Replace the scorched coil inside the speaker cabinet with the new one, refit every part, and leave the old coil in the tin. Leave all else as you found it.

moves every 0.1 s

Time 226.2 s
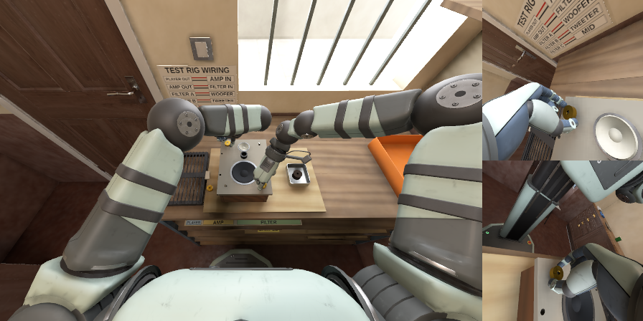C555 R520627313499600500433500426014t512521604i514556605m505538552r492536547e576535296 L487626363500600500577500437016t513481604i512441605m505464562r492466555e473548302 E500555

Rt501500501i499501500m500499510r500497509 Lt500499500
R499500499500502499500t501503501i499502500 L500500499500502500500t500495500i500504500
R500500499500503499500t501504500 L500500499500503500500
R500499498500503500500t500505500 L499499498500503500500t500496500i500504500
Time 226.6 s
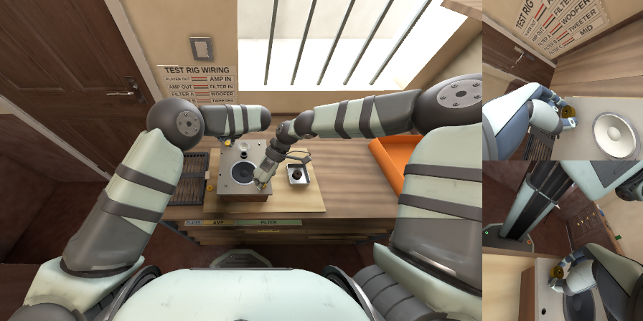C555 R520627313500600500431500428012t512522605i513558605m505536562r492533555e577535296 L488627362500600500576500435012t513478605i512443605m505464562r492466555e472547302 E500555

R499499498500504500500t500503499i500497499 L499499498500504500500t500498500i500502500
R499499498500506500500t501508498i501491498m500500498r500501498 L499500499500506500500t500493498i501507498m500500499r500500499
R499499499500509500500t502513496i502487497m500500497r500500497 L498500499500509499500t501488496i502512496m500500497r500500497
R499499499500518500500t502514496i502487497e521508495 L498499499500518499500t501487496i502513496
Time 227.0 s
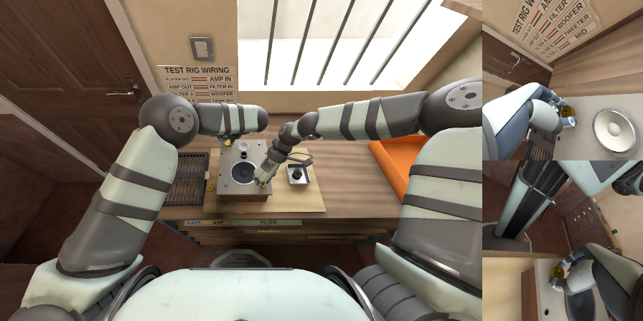C555 R520627313500600500425500434010t512524604i514556605m505536560r492534554e580536295 L488627362500600500570500428010t513477604i513444605m505464561r492466554e469545302 E500555

R499499499500529500500t502511497i501489497m500500497r500500498 L499499499500529500500t501486496m500500497
R500499499500539500500t501507499i499494499r500500498 L499499499500539500500t500487497i502510498m500500497r500500498
R499499500500547500500t501505499i499496499m500500497r500500498 L498499500500546499500t500486496i502512497r500500498
R499499500500550500500t501506498i500493498r500500498 L498500500500550499500t500488497i502511497m500500497r500500498
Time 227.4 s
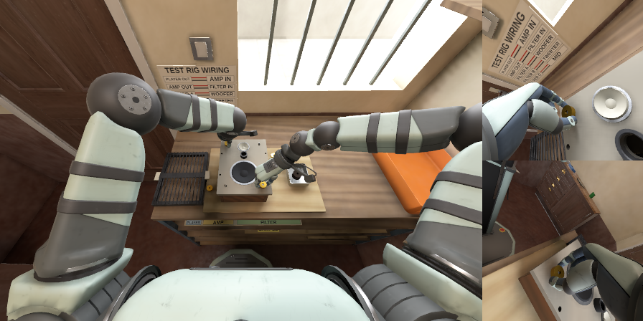C555 R520627313500600500402500482010t512524604i513557605m505536557r492534551e593540289 L488627362500600499523500403010t514477604i513445605m506464557r492466551e454537302 E500555

R499499501500551500500t501505499i500494499m500500497r500500498 L498500500500551499500t500486496i502512496r500500498
R500500501500551500500r500501498 L498500500500551499500m500500497r500500498
R500499501500551500500m500501499e494492500 L498500500500551499500r500499498
R500499501500546500500r500501499 L499500500500547499500m500499498
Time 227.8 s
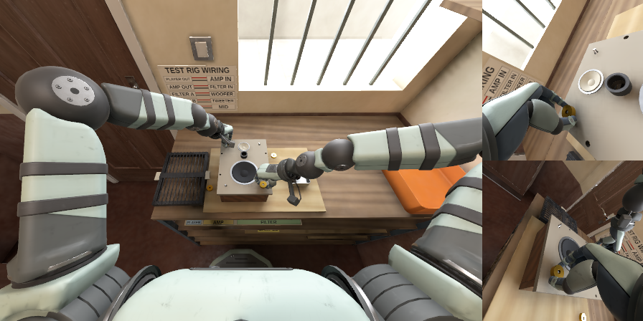C555 R520627313500600500416500554010t513525604i512558606m505537554r492535549e597538286 L488626363500600500451500413010t514476604i513445605m506463554r492466549e436535301 E500555

R499499500500541500500t500506499i501492498r500501499 L499500500500542500500
R499499500500538500500t500505498i501494498 L499500500500538500500
R499499500500537501500 L499500500499537500500r500499499
R498499499500536501500 L499500500499536500500
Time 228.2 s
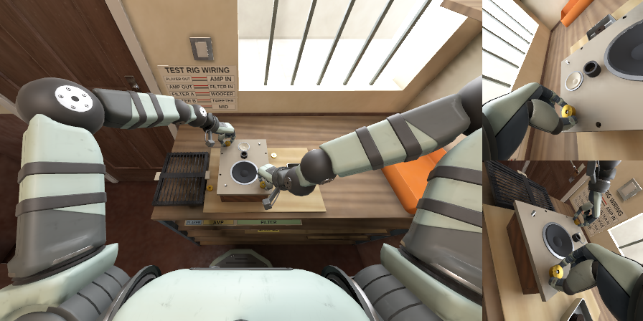C555 R521627314500600500458500591011t512523604i513556605m505537555r492536548e576527290 L488626362500600500411500454010t514476604i513445605m506463553r492465548e432540302 E500555

R498499499500537500500i500496499 L499500499500537500500
R498500499500539500500t502507499i500495499 L499500499500539500500
R499500499500542501500t503509498i501494499 L500500499499541500500
R499500499499545501500t503511498i501493499m500500499e449502492 L500500499499544500500
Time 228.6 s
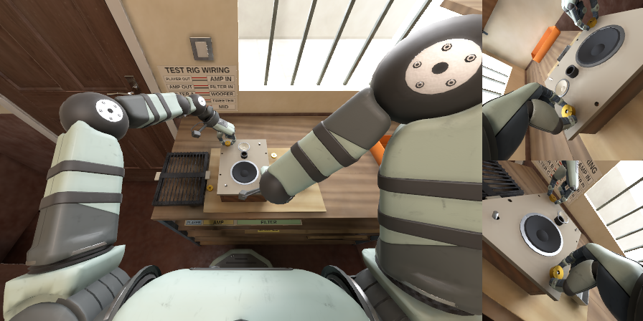C555 R521627314500600500513500599011t511523604i513556605m505537555r492536548e544519288 L488626362500600500400500509010t514476604i513444605m506462553r492464547e438549307 E500555

R500500500499547501500t504513497i502491498r500501499 L501500499500546500500
R500500499500533500500t504514496i501489497m500500499 L501499499500532500500t499489497
R500500499500515500500t504515496 L500499498t499488496
L500499498499502500500
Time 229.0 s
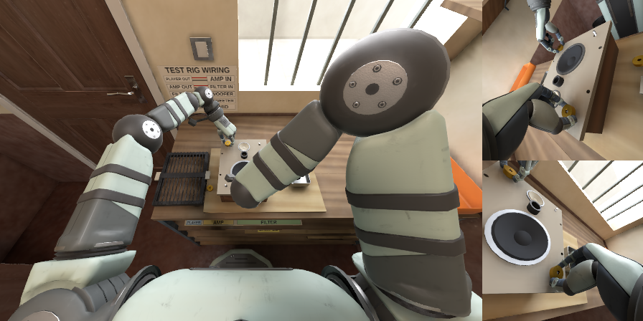C555 R521627314501600501556499583010t510524604i513555605m505537553r492536547e532521286 L488626362500600500415500552010t514476604i513444605m506462553r492464547e446563310 E500555

Rt505515496 Lt498492498i501510498r499499500
Ri502489497m500501499 Lt498496499i500506499
Lm500500501r500500501
hold
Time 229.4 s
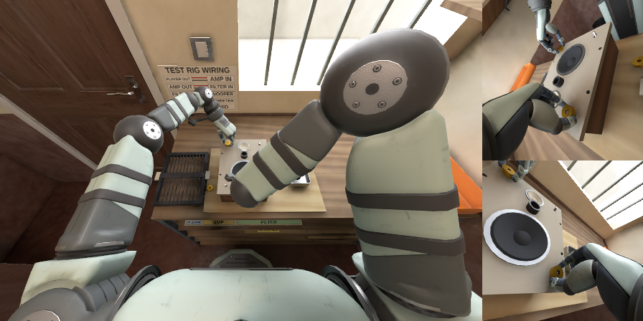C555 R521627314500600501556499583011t511524604i513555605m505538552r492537547e532521286 L488626363500600500415500552011t513476604i512443605m506463554r492464548e446563311 E500555

Lt499495499
L502499498
hold
hold
R499500500499499501500t503512496i501491497 L501499499501499500500t499495499i501504499m500500501
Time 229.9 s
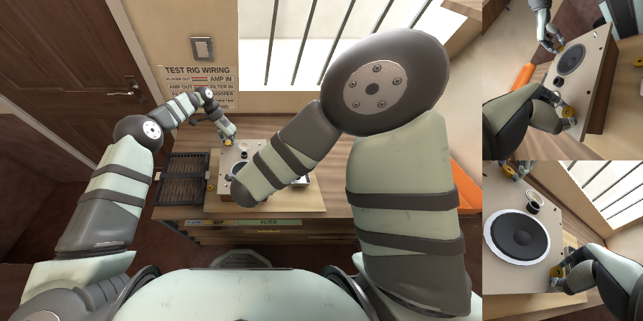C555 R521627314500600501556499583011t511524604i513555605m505538552r492537547e532521286 L488626362500600500414500552011t513477604i512444605m506463554r492464548e446563311 E500555

R499500500499495501500t501505499i500496499 L501500499501495500500t500498500i501502500
R499500499500479501500t500499500i501500500 L501500499500479500500t499500500i500499500m500500499
R500499499500463500500i500501500 L500500499500462501500t500501500m500500499
R501499499500456500500e547499511 L500499498500456501500i499499500e473463488
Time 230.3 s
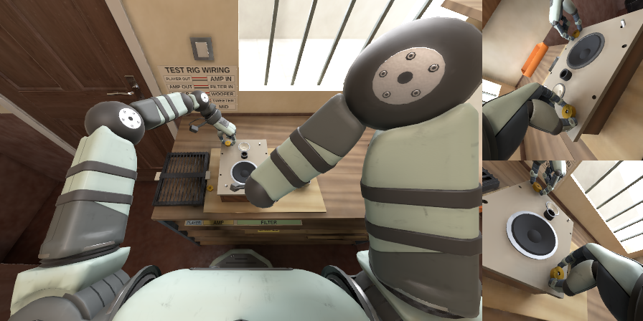C555 R521627314500600500522500598014t512521605i513557605m505538552r492537547e539520286 L488627362500600500401500516013t512479605i513443605m506463553r492464548e441554308 E500555

R502499498501457500500t500500499i500501500 L500499498500457500500t501501500i500499500
R502500498501460501500t499499500i500502500 L501499499501460500500i500498500
R502500499500462501500 L501500500501462500500t500501500
R502500500500464500500t500499500e585529501 L501499499501465500500t500501500m500500501
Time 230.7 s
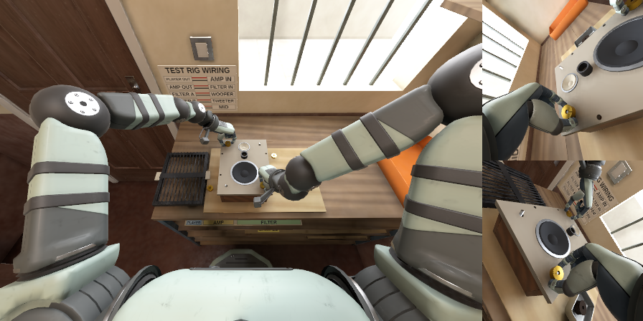C555 R521627314500600500465500594016t511520604i513558605m505538552r492537547e567523290 L488627362500600500409500459015t513480605i512441605m506463553r492464548e432543303 E500555

R501499500501464499500m500499502r500499502 L500499499500464501500m500501504r500501504
R501499498501463499500m500499504r500498503 L500499499500464501500m500500505
R500499498501461500500t501499500m500499506r500499504 L500499499501462500500m500500505r500501504
R500500499500456500500m500499506r500499504e536527491 L500499499501457500500m500500504r500501503
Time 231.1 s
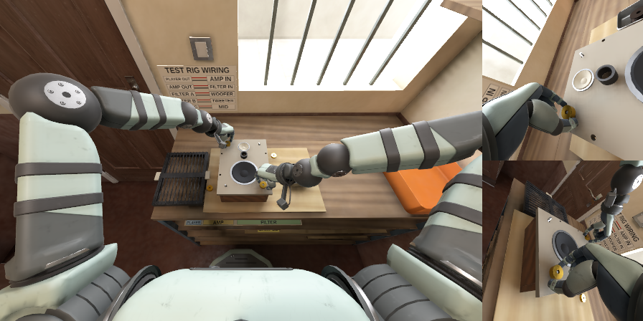C555 R520627313500600500421500561016t512520604i513559605m505537557r492535551e593535287 L488627362500600500444500417015t513480605i512441605m506463559r492465552e433537301 E500555

R500500499500451500500r500499504 L500499499500452500500m500501503r500501503
R500500499501449500500m500500502 L500499500500450500500m500500502
R500500499501449500500m500500502r500500502 L500499500501449501500m500500502
R499500498501449500500r500500501 L499499499501449501500r500500501
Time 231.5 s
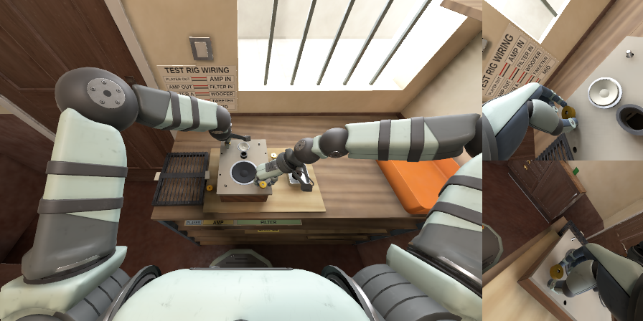C555 R520627314500600500400500491016t512519604i513559605m505536561r492534554e596540287 L488627363500600500514500401015t513480605i513441605m506464562r492466555e448536301 E500555

R499500498501449499500 L499499498501449500500
R498500497500448499500 L499500498500448500500
R498499497500452500500 L499500498500451500500
R499499498500469500500e470496512 L500500498500469500500
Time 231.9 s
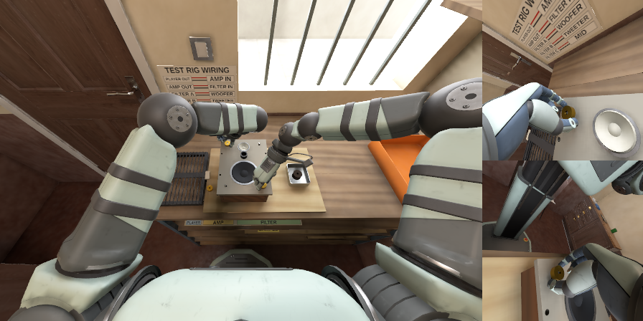C555 R520627313500600500429500429016t512519604i513559605m505536562r492534555e580536295 L488627362500600500575500433015t513480605i513441605m506464562r492466555e470545302 E500555

L500499497500489500500
Rr500500501 L499499497
hold
Rm500500501
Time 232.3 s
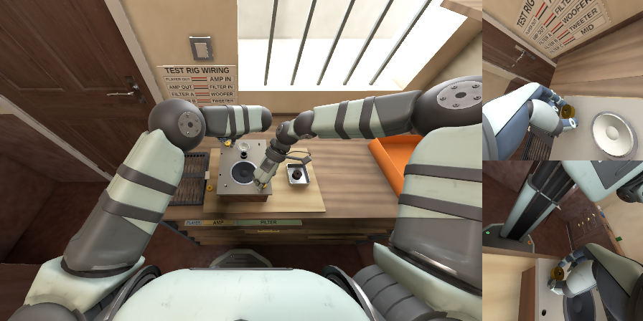C555 R520627313500600500433500426016t512519604i513559605m505536562r492534555e577536296 L488627362500600500577500437015t513480605i512440605m506464562r492466555e473548302 E500555

hold
L498500500
L497500499
hold
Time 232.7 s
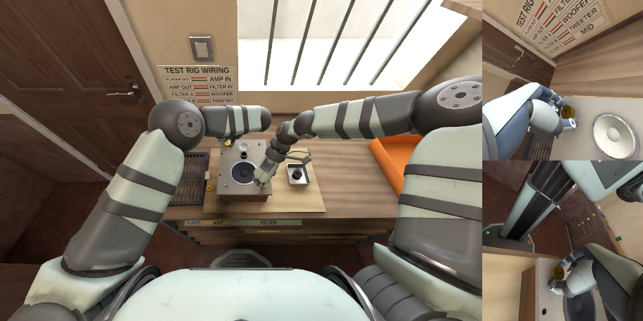C555 R520628313500600500432500426016t512519604i513559605m505536562r492534555e577536296 L488627362500600500577500436015t513480605i512440605m506464562r492466555e473548302 E500555

hold
L499499499
hold
R499499499t501503500i500498500 Lt500496500i500503500
R499499499500502500500t501504500i500496500 L499499498500502500500t500494500i500505500
R499499499500503500500 L499499498500504500500i500505500
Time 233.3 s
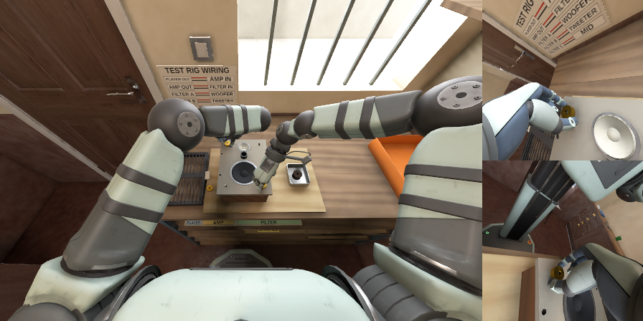C555 R520627313500600500432500427013t513522604i513558605m505536562r492534555e578536296 L488627362500600500576500436012t513478605i513442605m506464562r492466555e472548302 E500555

R499499499500504500500t500504500i500501500 L499498499500504500500t500499500i500501500
R499499499500505500500t500501500i500499500 L498499499500505500500t500494498i501506498m500500499
R499499499500507500500t501505499i501494499m500500499r500500499 L498499499500507500500t501489497i502511497m500500497r500500498
R499500499500514500500i501492499m500500497r500500497 L498499499500514500500t500485495i502514496
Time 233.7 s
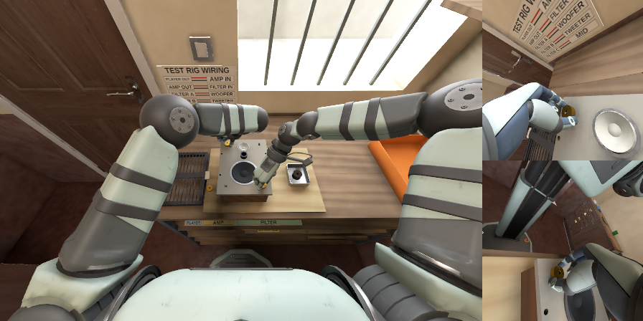C555 R520627313500600500426500433011t513523604i513557605m505536562r492534555e580537295 L487627362500600500571500430010t513477605i513444605m506464561r492466555e470546302 E500555

R499500499500525500500t500505499 L499499499501524500500m500500497r500500497
R499499499500536500500m500500497 L499499499500535499500t500485495m500500497
R500499500500544500500t501505499i500493498m500500497r500500498 L498499500500544499500r500500498
R500499500500549500500t502506499r500500498 L498499500500549499500i502513496m500500497r500500498
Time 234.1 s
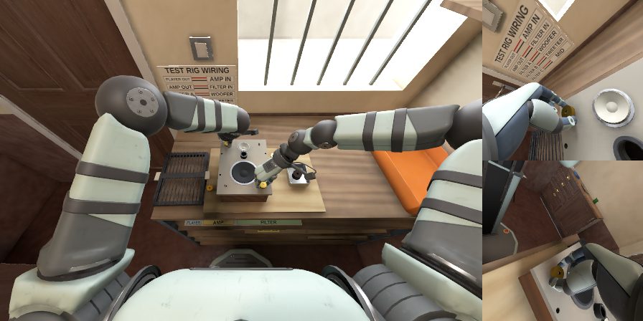C555 R520627313500600500403500475010t512524604i513557606m506536558r492534552e592539290 L488627362500600500530500405010t513476604i513445605m506464557r492466552e456538302 E500555

R499499500500551500500t502507498i501491497m500500497r500500498e524506484 L498499500500551500500
R499500500500550500500t502508498i502489497r500500498 L498500500500551500500m500500497r500500498
R500499501500551500500t501506499i501491498m500500497r500500498 L498500500499551499500
R500499501500548500500t501504499i500493499m500501498r500501498 L498499500499548499500m500499498r500499498
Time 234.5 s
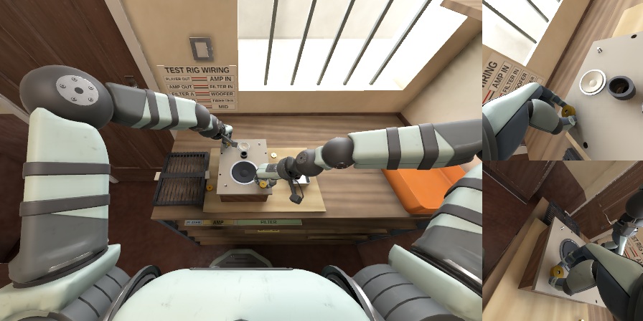C555 R520627313500600500412500547010t513524604i514557605m506536555r492534550e598539286 L488627362500600500458500409009t514476604i513445605m506463554r492466550e438535301 E500555

R500499500500543500500t501506499i500492498 L498499500500544499500
R500499499500540500500t500505499i500493499 L499500500500540499500
R499499499500537501500r500501499 L499499500500537500500r500499499
R499499499500535501500m500500501r500501500 L499499500500536500500
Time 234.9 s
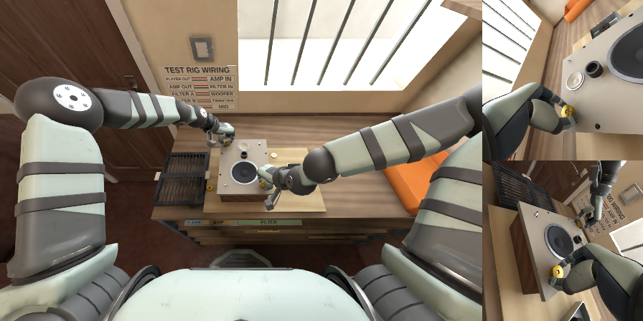C555 R521627313500600500454500589011t513523605i513556606m506537554r492535548e579528290 L488626362500600500414500449010t514476604i512444605m506462553r492465548e432540302 E500555

R499500499499536501500i501494498e423477503 L500499499500536500500
R499500499499539500500 L500499499500538500500
R499500499499541500500 L500499499499541500500t496486496r500499499
R500500499500544500500t502507498 L500499499500544500500
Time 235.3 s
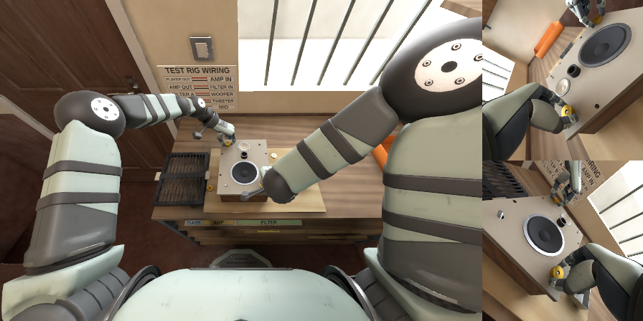C555 R521628314500600499508500600011t512523605i513556605m506537555r492536548e546520289 L488627362500600500400500503009t517475604i512444605m506462553r492464547e437548306 E500555

R500500499500546500500e455505493 L501499500500546500500
R500500499500539500500t503509498i501492498m500500499 L501499498499539500500
R500500499500522501500t503511497i501491497r500500499 L501499497499521500500
Rt504512497i501489497
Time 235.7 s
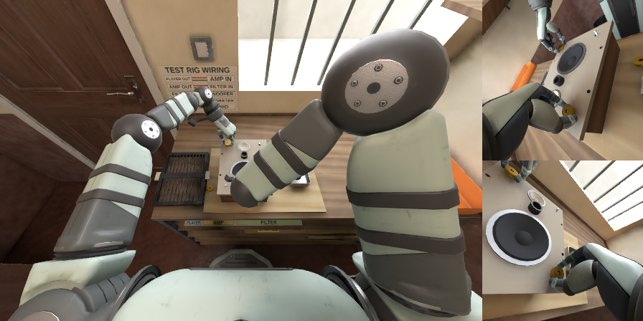C555 R521627314500600500556500583011t511523604i513555605m506537554r492536548e533521286 L488626362500600500414500552009t516475604i512444605m506462553r492463547e446563310 E500555

Rt504514496i501489497m500501499 Lt495487496i503515496
Rt505514496i502488497
L500499498
hold
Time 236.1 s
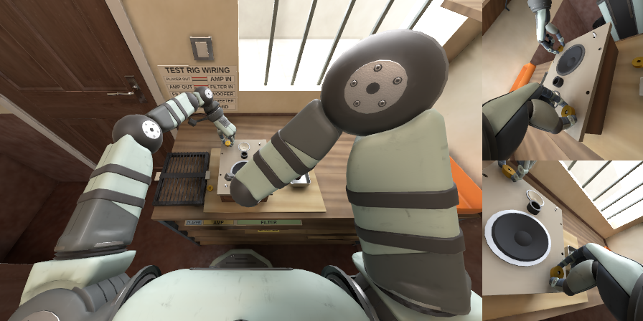C555 R521627314500600500556500583010t511524604i513556605m506538553r492536547e533521286 L488626362500600500415500552009t514475604i513444605m506462553r492463547e446563310 E500555

R501500499
hold
hold
R501499499500499500500t504511497i501490497 L501500499501499500500t497490497i501512496
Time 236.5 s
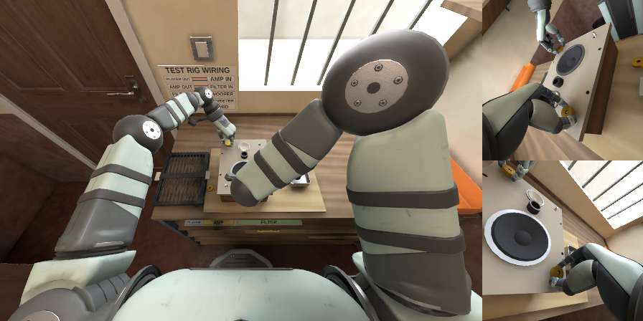C555 R521627314500600500556500583010t512524604i513555605m506538553r492536547e533521287 L488627362500600500415500552009t514475604i514444605m506462553r492463547e446563311 E500555

R501499499500495500500t501504499i500496499 L501500500501494500500t499496499i501505499
R501499499500480500500t500499500i500501500 L501499500500479500500t500501500i500499500
R501499499501464500500 L500500500500464501500
R501499498501458500500t500499500 L500500500500458501500e474465488
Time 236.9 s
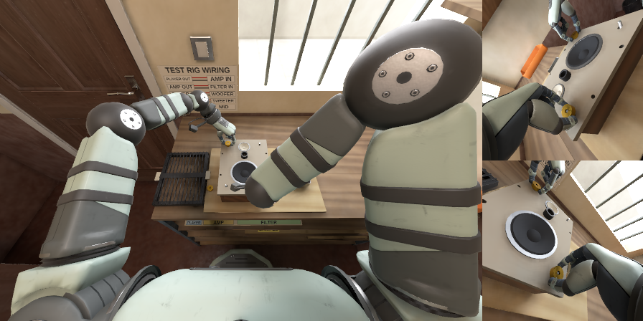C555 R521627314500600500523500597013t512522604i513557605m506538553r492536547e539520287 L488627363500600500402500518012t514477604i513442606m506462553r492463547e441554308 E500555

R502499498501459500500i500501500 L500500499501458500500t500501500i500499500
R502499499500461500500t499499500i500501500e574512513 L500499498501460500500t500502500i500499500
R502499499500463500500 L500499499500462500500i500499500
R502500499501464500500 L501499500500464501500
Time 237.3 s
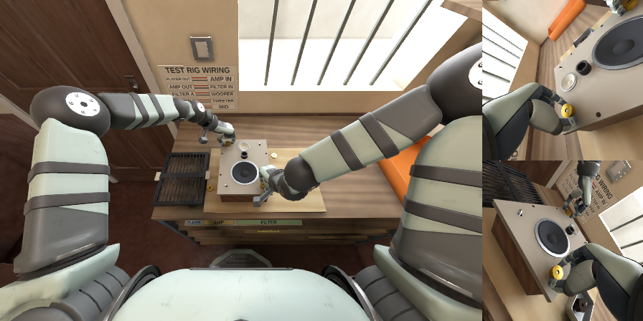C555 R521627313500600500467500595015t512521604i513559605m506538553r492536547e567523291 L488627362500600499408500461014t514478604i513441606m506462553r492463547e432543303 E500555

R501500499501464500500 L501499499501465501500
R501499500501463500500 L500499499501464500500t500501500m500500501r500500501
R501499499501463500500 L499499499501464500500
R500499499501474500500 L500499499501476500500t500501500i500501500m500501502r500501502
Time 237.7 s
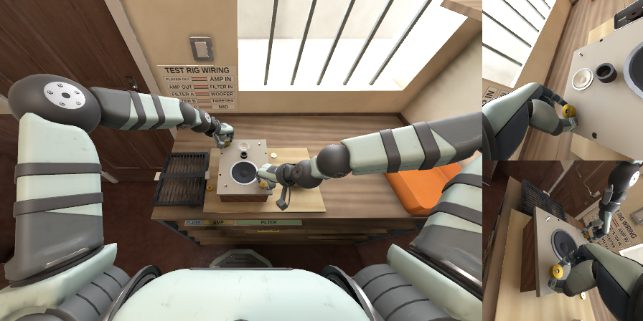C555 R521627313499600500425499566015t512521604i513559605m506538553r492536547e593536287 L487627362500600500438500421015t514479604i513441606m506463554r492463548e432538301 E500555

L499499499500490500500m500501505r500501504
R499500499500497499500 Lt499501500i499500500r500501504
Ri500498500 Lm500500504r500501504
Ri501498500 Lm499500503r500501503
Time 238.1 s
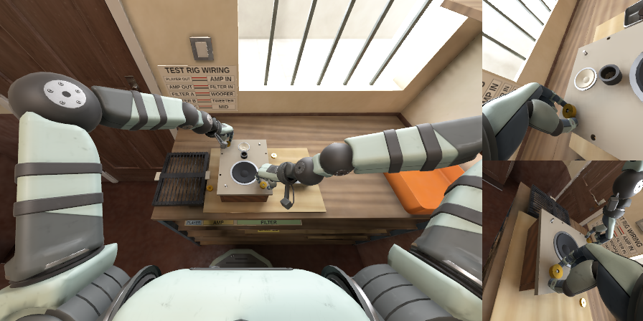C555 R521627313500600500422500562015t512521604i513559606m506538553r492536547e596537286 L488627362500600500442500418015t513480604i513441606m506464559r492465552e433537301 E500555

Lm499500503r500501503
Ri501498499
L501499499
L501499499m500500501r500500501
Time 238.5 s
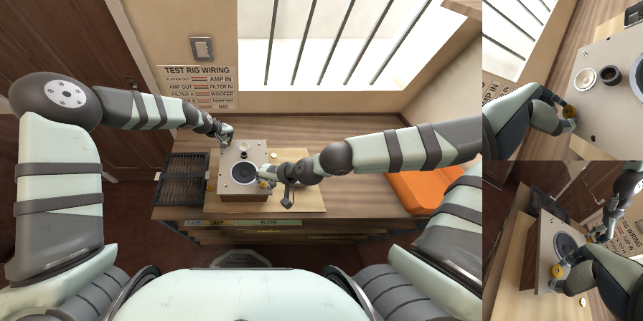C555 R521627313500600500422500562015t512521604i514559605m506538553r492536547e596537286 L488627362500600500442500419015t513480604i513441606m505464561r492466555e433537301 E500555

L501499498
Ri500498500
hold
hold
R498499498500502500500t501502500i499501500m500498509r500498508 L500499499500501500500t500498500i500504500
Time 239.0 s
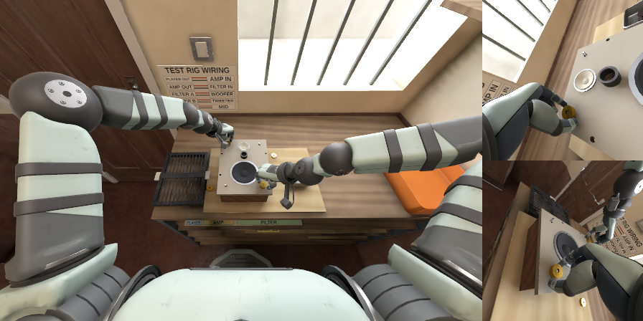C555 R521627313500600500422500562015t512521604i514559605m506538553r492536547e596537286 L488627362500600500442500419015t513480604i513441606m505464562r492466555e434537301 E500555

R497499498500503500500t501504500 L500499499500503500500t500495500i500506500
R498499498500503500500t501504500 L499499499500504500500i500506500
R499499498500504500500t501501500 L499499499500504500500t500498499i500503499
R499500499500506500500t501503499i500496499 L500500499500506500500t500494498i501507497m500500499r500500499
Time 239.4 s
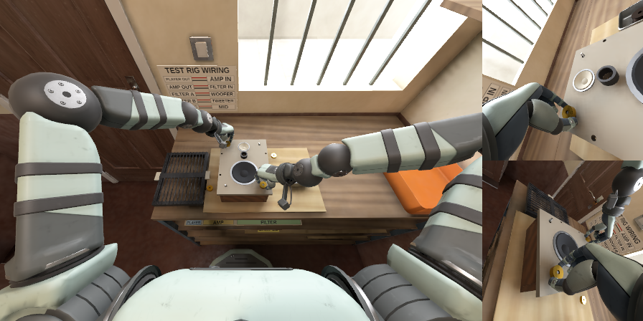C555 R520627313500600500425500566012t512523604i513560605m506536562r492534555e594536287 L488626362500600500438500422012t513479605i513444606m505464562r492466555e433537301 E500555

R499500499500510500500t501508498i501491498m500500498r500500498 L499500499500509500500t501488497i502512496m500500497r500500497
R499499499500519500500t502513497i502486497m500500497e479490508 L499499499500519500500t501486496i502513496
R499499499500529500500t501513496r500500497 L499499498500529499500m500500497
R498499499500533500500m500500497 L499499499500534499500i502513496m500500497r500500498
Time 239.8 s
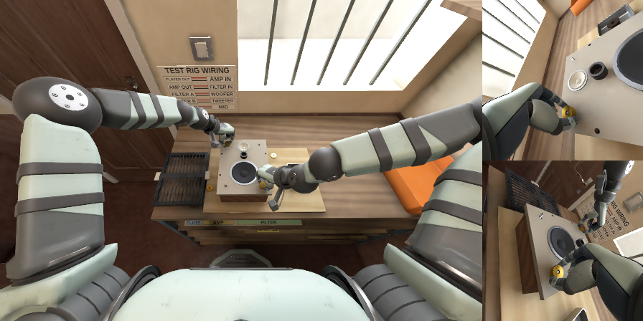C555 R520628313500600500445500584009t512525604i514557605m506536559r492534553e584531290 L488627362500600500419500441010t514477604i513446605m505464559r492466553e431539302 E500555

R498499499500535500500t502512496i501487496r500500498 L499499499500535499500r500500498
R499499498500536500500m500500497r500500498 L500499499500535500500t498487497m500500497r500500498
R499499498500539500500t505513497i501488497r500500498 L500499498500538500500
R499500498499542501500 L501499498500541500500t496488497m500500498r500500498
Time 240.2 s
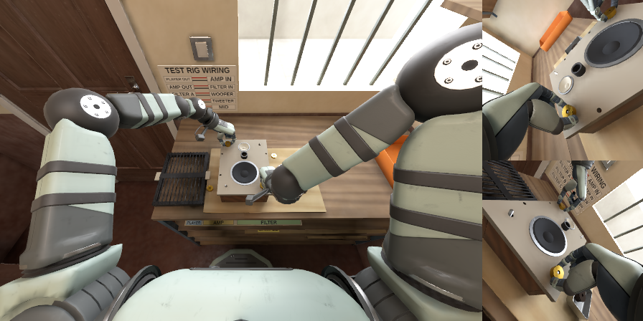C555 R521628313501600500495500600009t510525604i514556605m506536556r492534551e551520289 L488627362500600500400500490009t516477604i513445605m505464555r492466550e435546305 E500555

R499500498499545501500m500500498r500500498 L501499498500545500500
R500500499500548500500e459506494 L501499498500548500500m500499498r500499498
R501500499500536500500 L500499497500535500500
R501500499500517501500t506512496m500501499r500501499 L501499498499515500500t494488496r500499499
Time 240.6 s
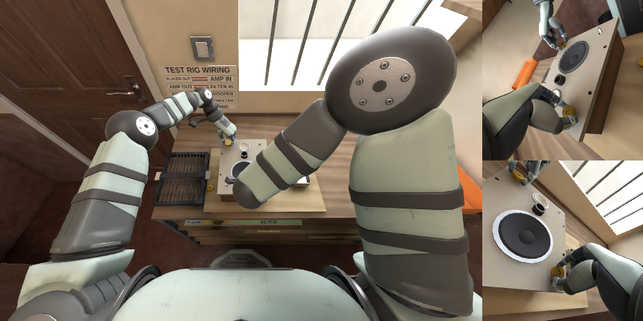C555 R521627313500600500553500585009t510525604i514557605m506536554r492534549e533521286 L488626362500600501413500550010t516476604i513445605m505463553r492465548e445561310 E500555

hold
R501499498500499500500 L501499497501499500500
Rt507513496i500488496m500501499r500501499 Lr500499499
hold
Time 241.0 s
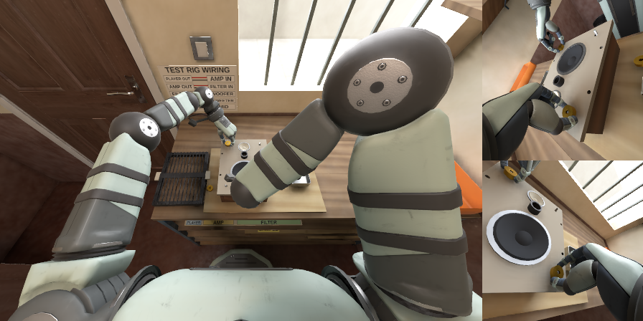C555 R521627313500600500555500583009t510525604i514557605m506537553r492535548e533521286 L488626362500600501414500551010t515477604i513445605m505463553r492464548e445561310 E500555

hold
hold
Rt505509498i500491498 L500498498t497491498i502510498
R500498498t501503500i500497500 L500497498t499497499i501503499
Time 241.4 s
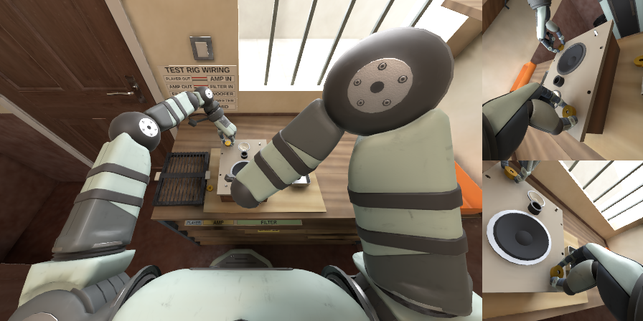C555 R520627313500600500555500583010t510525604i513557605m506538553r492536547e533521286 L488626362500600501414500551010t515477604i513445605m505463553r492464547e445561310 E500555

R500497498t500499500i501500500 Lt500501500i500499500
R501495499i501500500 L500495497
R503484505t500499500i500500499 L498484491t500501500
R505474512500498500500t500499500i499501500 L495475485500498500500t500501500i500499500
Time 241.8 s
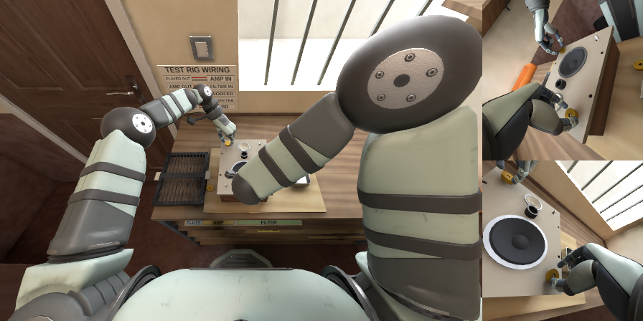C555 R521622315500600500555500583012t510523604i514558605m506538553r492536547e535519284 L487622360500600501414500551013t515479604i513444605m505463553r492464547e444558309 E500555

R509479522501487500500t501496500i500504500m500499502r500499501 L493480482500484500500t499503500i500496500m500500502r500501502
R513490530501476500500t502491500i500508500m500499505r500499504 L493492482500468500500t499507500i500493500m500500505r500501504
R516497538500470500500t502490500i500508500r500499504 L491498479500460500500t498508500i500491500m500501506r500501504
R518499545500469500500i499505500m500500505r500499505 L488500473500458500500m500501506r500501505
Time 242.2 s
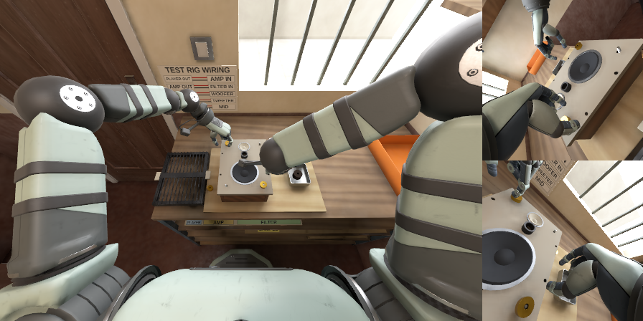C555 R526618329500600499524501597024t512515604i513566605m506537557r492534551e553516285 L484618352500600501400500507023t513486604i512436605m505464558r492465551e433538301 E500555

R520499549501469500500i499501500m500500505r500499504e555512507 L487500467500458500500m500500504r500501504
R521499551501467499500r500500503 L486499464500455500500m500500503r500501504
R521499551501464499500r500500502 L485499462500454500500
R521501551501462500500m500500501 L484500462500453500500m500500501
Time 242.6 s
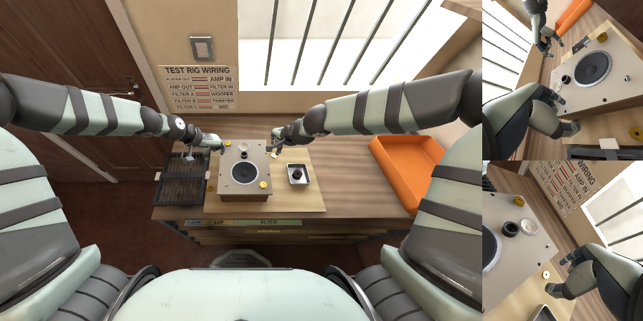C555 R534619351500600499475501597027t512512604i513566605m506537562r492534555e576523288 L477619338500600501418500443026t513487604i512433605m505464562r492466555e422524288 E500555

R520506546502465500500 L486500464500453500500
R514519531502479500500 L488501470500454500500
R507531517501492499500 L490504475500459500500
R502540507 L492516479500473500500
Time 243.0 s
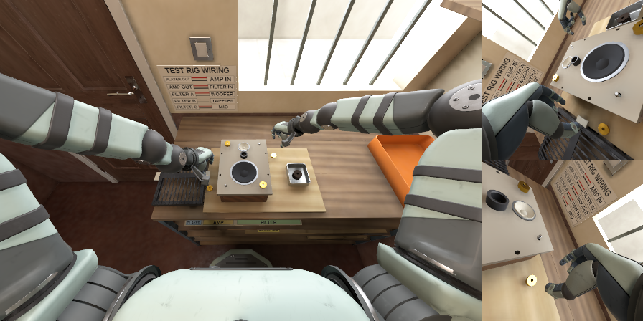C555 R539628364500600500450500587027t512512604i513566605m506537562r492534555e582535294 L471621326500600501466501406026t513488604i512433605m505464562r492466556e429514280 E500555

R500542502500499500500 L493529483500486500500
R499539499 L495540491
R498531499 L498543497
R498517499 L499540498500500500500
